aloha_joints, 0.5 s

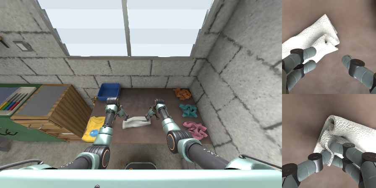R joints 27 -10 46 7 -74 -119, 526 -72 38, -3 28 -96, -52 82 25, 0, tips 0 -5 141, 12 9 145, -12 9 145. L joints 14 -7 78 1 -92 -114, 498 157 99, 0 -14 -99, 43 89 -12, 40, tips 0 29 145, 12 -28 147, -12 -28 146. Torso joints 940. Base. Head 0 50. Camera 132 0 857, 64 0 -77, 0 -100 0
[0.252, -0.117, 1.360, 0.024, -1.605, -1.988, 0.31, 0.000, 0.029, 0.145, 0.012, -0.028, 0.147, -0.012, -0.028, 0.146, 0.468, -0.181, 0.808, 0.125, -1.292, -2.072, 0.00, 0.000, -0.005, 0.141, 0.012, 0.009, 0.145, -0.012, 0.009, 0.145, 0.940, 0.000, 0.000, 0.000, 0.001, 0.874]

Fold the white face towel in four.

[0.326, -0.111, 1.224, 0.039, -1.589, -2.180, 0.22, 0.000, 0.024, 0.145, 0.012, -0.023, 0.146, -0.012, -0.023, 0.146, 0.468, -0.181, 0.807, 0.125, -1.292, -2.072, 0.00, 0.000, 0.016, 0.128, 0.012, -0.011, 0.135, -0.012, -0.011, 0.134, 0.940, 0.000, 0.000, 0.000, 0.001, 0.872]
